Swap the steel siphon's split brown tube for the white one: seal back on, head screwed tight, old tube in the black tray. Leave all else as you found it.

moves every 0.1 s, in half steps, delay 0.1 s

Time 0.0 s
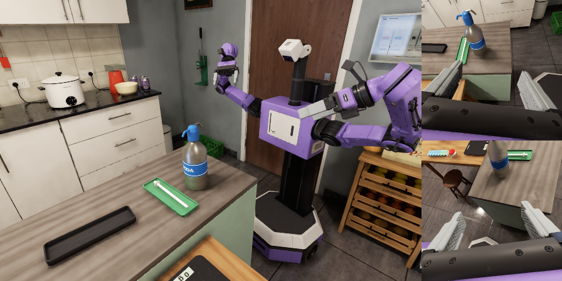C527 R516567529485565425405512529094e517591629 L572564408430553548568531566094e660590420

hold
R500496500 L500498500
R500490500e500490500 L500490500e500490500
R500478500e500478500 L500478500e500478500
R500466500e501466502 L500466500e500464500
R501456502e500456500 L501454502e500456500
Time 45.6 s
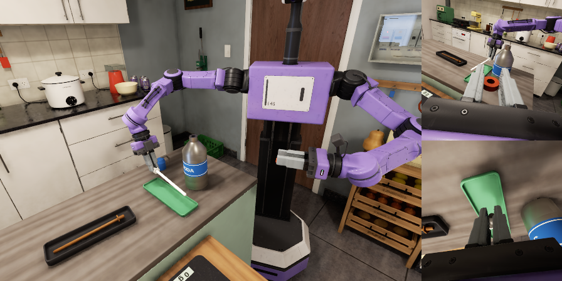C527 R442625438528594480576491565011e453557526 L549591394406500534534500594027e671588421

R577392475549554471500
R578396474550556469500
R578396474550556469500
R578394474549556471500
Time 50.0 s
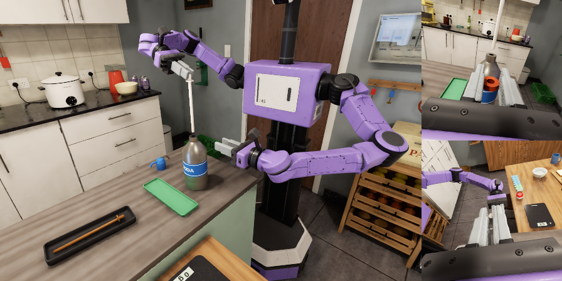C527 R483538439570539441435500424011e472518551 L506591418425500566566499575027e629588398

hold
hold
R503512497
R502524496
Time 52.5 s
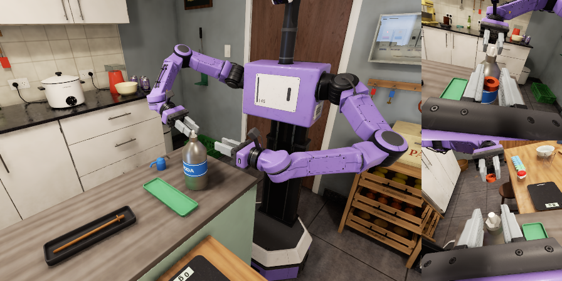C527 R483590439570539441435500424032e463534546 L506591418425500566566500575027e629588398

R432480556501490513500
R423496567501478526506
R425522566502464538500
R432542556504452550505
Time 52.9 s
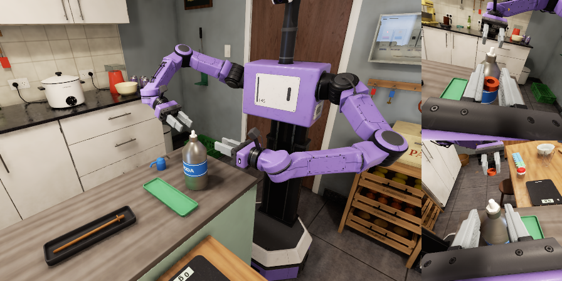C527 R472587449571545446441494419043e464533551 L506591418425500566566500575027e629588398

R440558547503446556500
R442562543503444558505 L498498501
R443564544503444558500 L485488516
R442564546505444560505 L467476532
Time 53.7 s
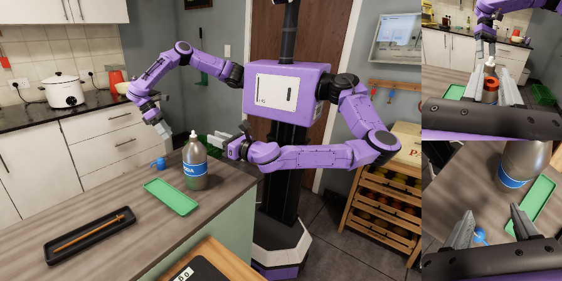C527 R452607464547587486508479403061e464530540 L498586425425500567567499575027e623587398

R447580531503446558500 L428468566
R453584525503448556500e501500492 L435482559
R463576519502456548500e499502493 L447490549
R474562512502464538500e499504493 L458498537
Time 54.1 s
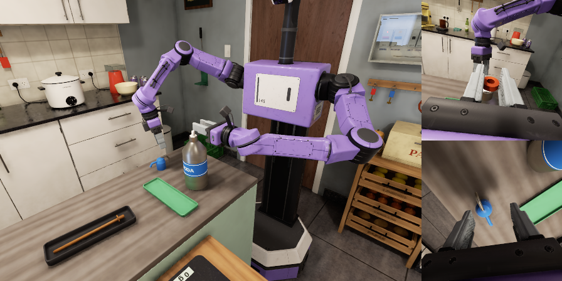C527 R441622470514599499548492413061e465530538 L484580438426500567567500574027e608585400

R487540506500478524500 L474500522
L489500509
R499504498
hold
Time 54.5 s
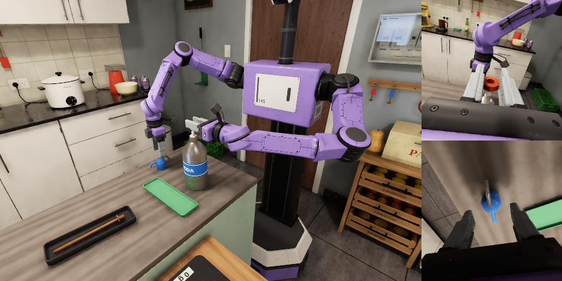C527 R439629471501600500559500419061e465530538 L480580441425500566566500575027e605585401

hold
R498528501 L500512500
R498554501 L503526500
R498580501 L503534500
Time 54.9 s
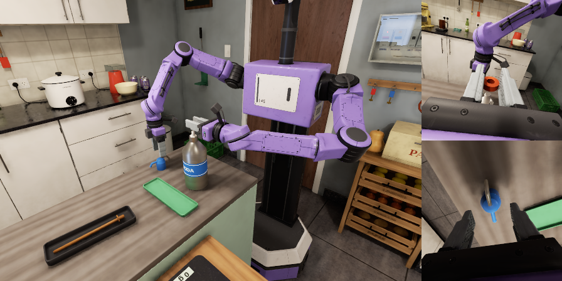C527 R438630471500600500559500419061e465530537 L480580441425500566566500575027e605585401

R499586498 L502530499
R500578500498498501500e489540475 L500520500
R500560500e491534484
R501534502
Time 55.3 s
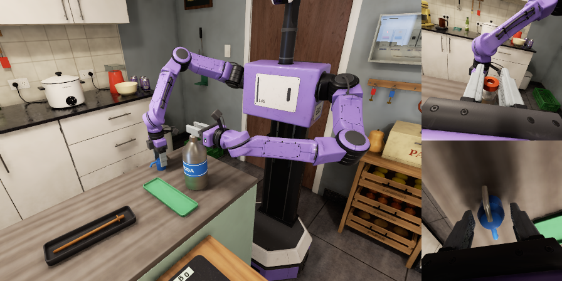C527 R438644471501600500559500420061e463537532 L480585441425500566566499575027e605589402

hold
R500504500
hold
R500500500500500500460
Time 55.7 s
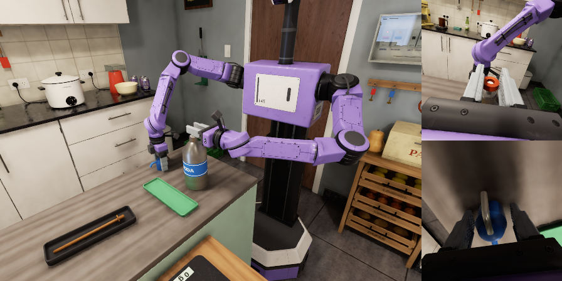C527 R438648471500600500560500420061e462539531 L480586442425500566566500575027e605589402

R500498500500500500460
R500498500500500500460
R500500500500500500490
R500500500500500500490
R500500500500500500490
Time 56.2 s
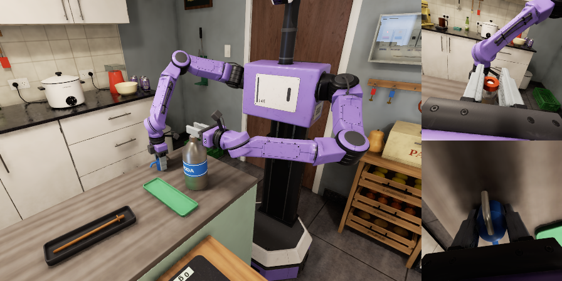C527 R438648471500600500560500420044e462539531 L480586442425500566566500575027e605589402

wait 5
R500468500 L500506500
R500436500 L500512500
R506400498500498500500e512452535 L500518500
R513382494502496499500e516448536 L501516502
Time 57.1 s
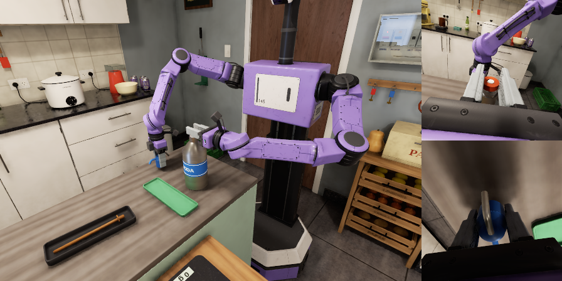C527 R438640471500600499560499420044e463535534 L480587441425500566566500575027e605590402

R524372485503488500500e521444530 L501512502
R534372475502482499500e524446521
R548376466502474499500e526448512
R555380460502470499500e527452503 L502500499500500500540
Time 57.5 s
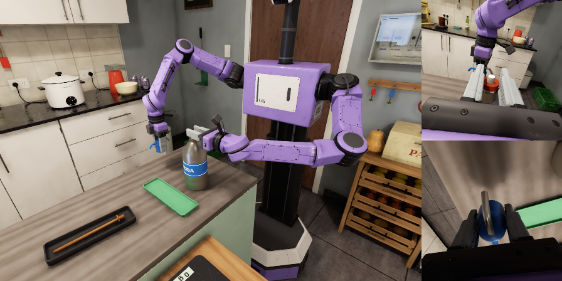C527 R442620468500600499566500425044e466527538 L480589442425500566566500575027e605590403

R561382457500468500500e529454496 L502500499500500500540
R562384456500468500500e529456491 L502500499500500500540
R565386453500468500500e529458485 L500500500500500500540
R570392449502468499500e530460476 L500500500500500500540
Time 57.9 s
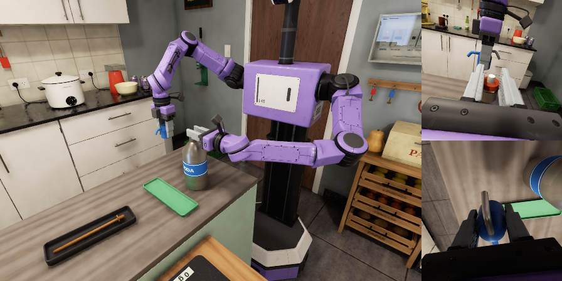C527 R454597460500600499580500440044e472517538 L480589441425500566566500575038e605590403

R582406442502468499500e532464464 L501500502500500500540
R592426435502470499500e534468454 L500502500500500500527
R597454431500476500500e533476444 L498520501
R594478431500482500500e529482440 L495538504
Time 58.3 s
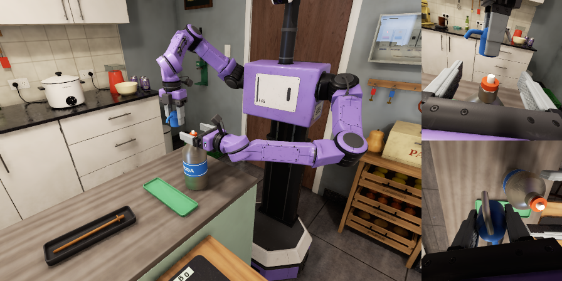C527 R469583449500600500590500456044e478511531 L480590442425500566566500575094e605591403

R582498442500486500500 L492556507
R564508455499490498500 L490560506
R542524472499494498500 L491556508
R522536486499496498500 L492542507
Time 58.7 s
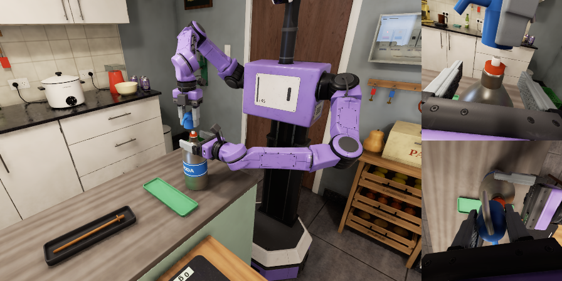C527 R481584440500600500592500462044e482510522 L478600443425499567567500575094e603596406

R509530495 L495526504
L497512503e496498498
Le499494496
hold
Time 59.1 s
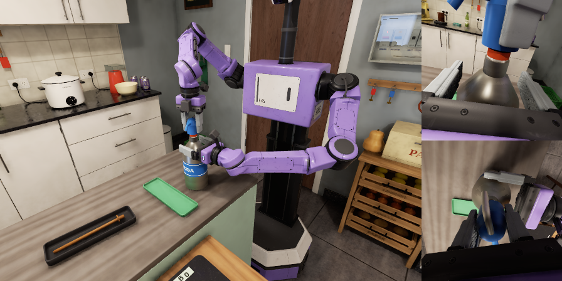C527 R482588440500600500593500463044e481511521 L478603443425500566566500575094e603597407

R500498500
hold
hold
R500502500
R501504502
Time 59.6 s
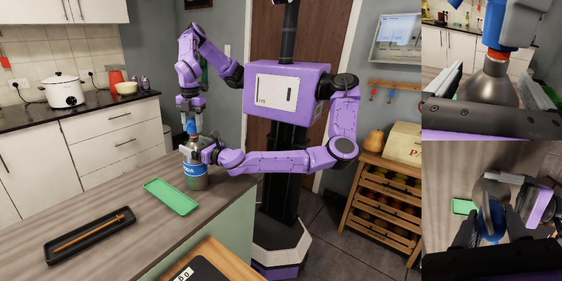C527 R482588440500600500593500463044e481511521 L478603443425500566566500575094e603596407

R501510502
R501516502
R500520500
R500520500
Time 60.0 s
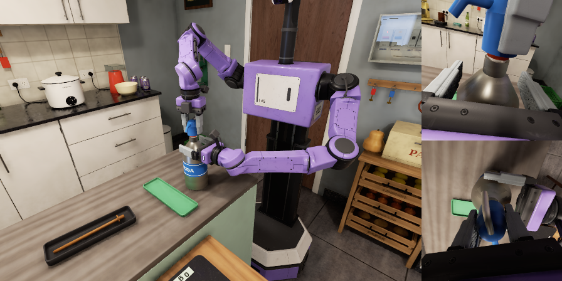C527 R482590440500600500593500463044e481511520 L478603443425500566566500575094e603596407

R500516500
R501514502
hold
R500504500
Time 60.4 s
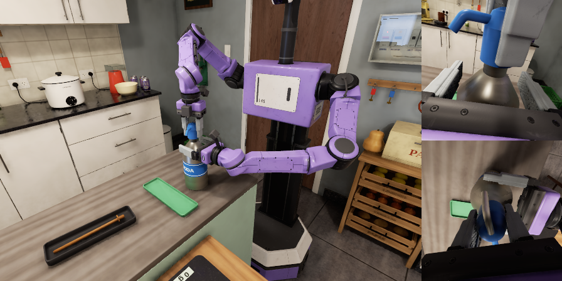C527 R482593440500600500593500463044e481512519 L478603443425500566566500575094e603596407

hold
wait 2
R500502500
hold
R500504500
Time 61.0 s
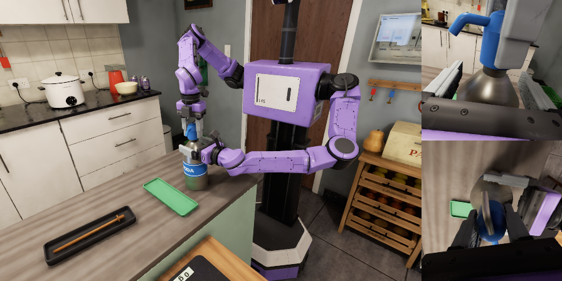C527 R482594440500600500593500463044e481512519 L478603443425500566566500575094e603596407

R502504499500508500500
R502504499500546500500e512490495
R502504499500590500500
R502504499500622500500
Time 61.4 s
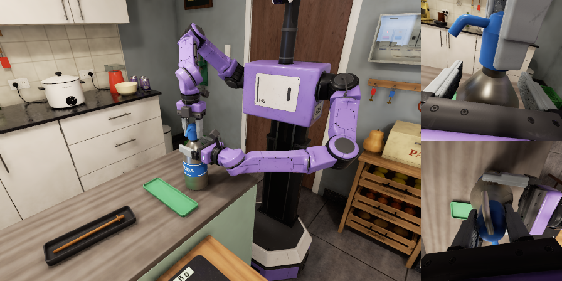C527 R482594440500600500590500456044e481512519 L478603443425500566566500575094e603596407

R502504499500626500516e549466483
R502504499500590500500
R499502498500546500500
hold
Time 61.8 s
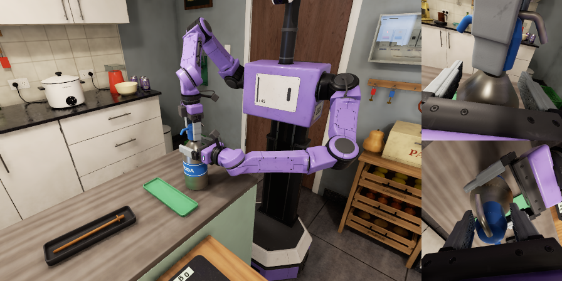C527 R482594440500600500541500409060e489506517 L478603443425500566566500575094e603596407

R498492501
R501466502
R502436499
R502418499
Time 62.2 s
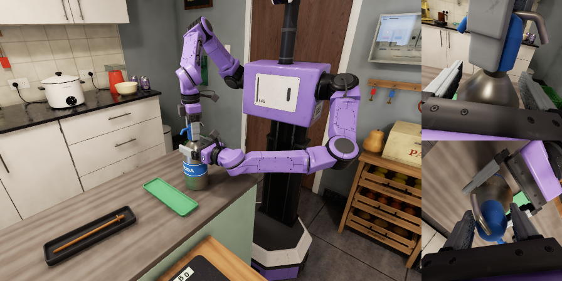C527 R482593440500600500536500407060e490506517 L478603443425500566566500575094e603596407

R501422502
R500446500
hold
hold
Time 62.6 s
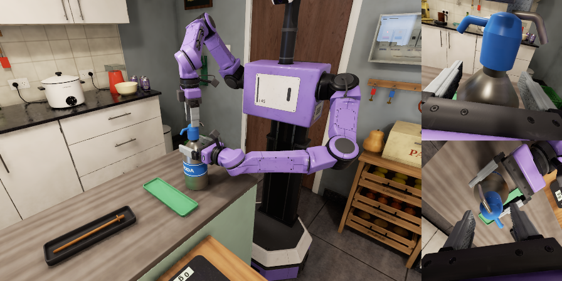C527 R482579440500600499536499407060e493502520 L478603443425500566566500575094e603596407

R500500500500500500460 L500500500500500500460
R501500502500500500460 L500500500500500500460
R500500503500500500460 L500500500498500501460
R498500501500500500479 L500510500499500498490
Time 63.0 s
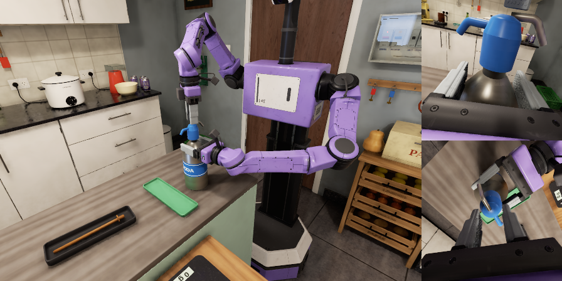C527 R482579440500600499536500407012e493502520 L478601443425499567567500575070e602596407

R496502498 L500514500499500498490
L500516500500500497490
L500516500500500497490
hold
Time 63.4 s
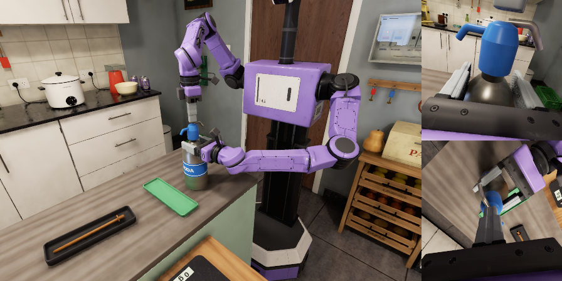C527 R482579440500600499536500407000e493502520 L478601443425498567567501575067e603596407

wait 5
R496502498
hold
hold
hold
R495500473e495512476
R492500448
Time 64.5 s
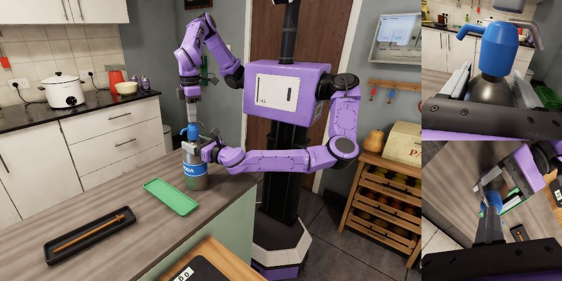C527 R482579440500600499536500407000e493502520 L478601443425498567567500575067e603596407

R491502436
R494506441
R495516461500500500500
R494530478
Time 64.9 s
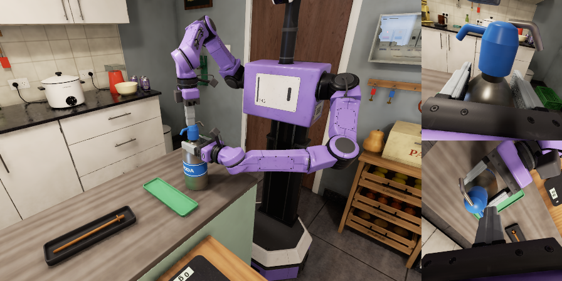C527 R481579430500600500536500407000e493507510 L478601443425498566566500575067e602596407

R496548490
R495554497
R480544504500496500500
R461522513500490500500
